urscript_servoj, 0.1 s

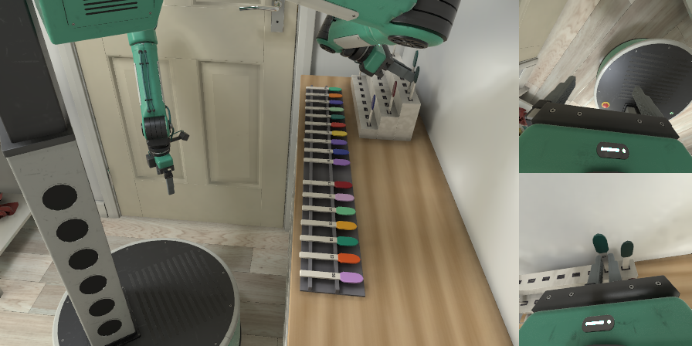R joints 72 28 -107 94 12 -94 119, 686 -210 989, 74 -50 -45, -56 -83 0, 11. L joints 27 33 -121 76 14 -36 104, 175 253 526, 0 0 -100, -2 -100 0, 110. Torso joints 797. Camera -76 -839 1412, 39 68 -62, 88 -48 1
servoj([1.2550, 0.4872, -1.8761, 1.6433, 0.2029, -1.6326, 2.0709]) # right
rq_move(230) # right
servoj([0.4767, 0.5681, -2.1161, 1.3321, 0.2385, -0.6352, 1.8196]) # left
rq_move(0) # left
set_torso([0.797])

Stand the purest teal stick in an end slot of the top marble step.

servoj([1.2474, 0.4840, -1.8803, 1.6333, 0.1975, -1.6256, 2.0733]) # right
rq_move(241) # right
servoj([0.4787, 0.5676, -2.1173, 1.3322, 0.2429, -0.6347, 1.8172]) # left
